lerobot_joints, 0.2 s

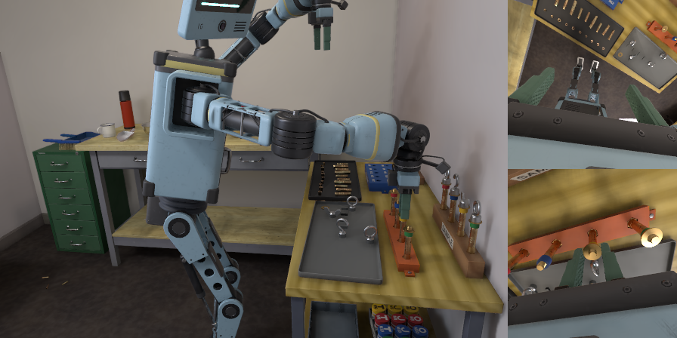R joints 90 54 -84 68 85 -84 34, 541 -458 111, 0 0 -100, -35 -94 0, 28. L joints 143 4 -93 55 124 -112 57, 453 27 536, 1 0 -100, 0 -100 0, 110. Torso joints 497. Base. Camera 72 -1334 558, 8 95 -31, 99 -10 -6
{"right_j1.pos": 90.4, "right_j2.pos": 53.9, "right_j3.pos": -84.2, "right_j4.pos": 68.2, "right_j5.pos": 84.8, "right_j6.pos": -83.5, "right_j7.pos": 34.4, "right_grip.pos": 26, "left_j1.pos": 143.1, "left_j2.pos": 4.0, "left_j3.pos": -93.4, "left_j4.pos": 55.1, "left_j5.pos": 124.3, "left_j6.pos": -111.6, "left_j7.pos": 56.5, "left_grip.pos": 100, "t1.pos": 496.8, "forward.pos": 0.0, "left.pos": 0.0, "turn_left.pos": 0.0}

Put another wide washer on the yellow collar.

{"right_j1.pos": 90.3, "right_j2.pos": 54.0, "right_j3.pos": -84.2, "right_j4.pos": 68.4, "right_j5.pos": 84.7, "right_j6.pos": -83.4, "right_j7.pos": 34.5, "right_grip.pos": 36, "left_j1.pos": 143.1, "left_j2.pos": 4.1, "left_j3.pos": -93.4, "left_j4.pos": 55.1, "left_j5.pos": 124.3, "left_j6.pos": -111.6, "left_j7.pos": 56.6, "left_grip.pos": 100, "t1.pos": 496.7, "forward.pos": -0.1, "left.pos": 0.1, "turn_left.pos": 0.0}
